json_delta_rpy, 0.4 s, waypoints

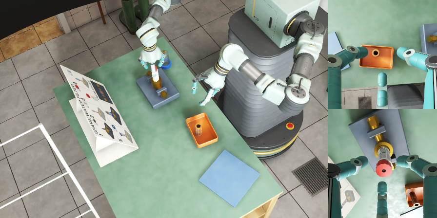R 618 -118 184, 0 -1 -100, -61 79 -1, 54, tips 0 -35 147, 31 18 147, -30 17 146. L 541 174 252, 54 -5 -84, 35 -90 28, 55, tips 0 36 146, 31 -18 147, -31 -18 146. Camera 1020 938 1603, -20 -50 -84, -87 49 -9

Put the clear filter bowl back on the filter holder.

{"right": {"position": {"x": -0.3, "y": 0.3, "z": 11.6}, "rotation": {"roll": 0.0, "pitch": 0.1, "yaw": 6.5}, "grip": 0.39, "thumb": {"thumb_x": 0.0, "thumb_y": -0.6, "thumb_z": 0.1}, "index": {"index_x": 0.1, "index_y": 0.4, "index_z": 0.1}, "middle": {"middle_x": -1.1, "middle_y": 0.7, "middle_z": 0.1}}, "left": {"position": {"x": -0.3, "y": 0.1, "z": 0.1}, "thumb": {"thumb_x": 0.0, "thumb_y": 0.1, "thumb_z": 0.0}, "index": {"index_x": 0.6, "index_y": 0.2, "index_z": -0.1}, "middle": {"middle_x": -0.3, "middle_y": -0.3, "middle_z": 0.1}}}
